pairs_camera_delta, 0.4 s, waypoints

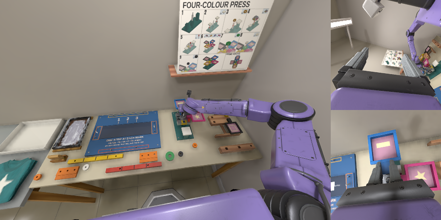R 122 -8 770, -7 6 100, 99 -9 7, 23. L -274 33 111, 94 -34 3, 20 62 76, 94. Base. Head -8 49. Camera 1538, 0 -66 -75

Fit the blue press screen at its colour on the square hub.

R: position x=-1 y=+17 z=+20 rotation rx=+0.0 ry=+0.0 rz=+0.0 grip=-23 | L: position x=+0 y=+0 z=+0 | base forward=+0 left=+0 turn_left=+0.0
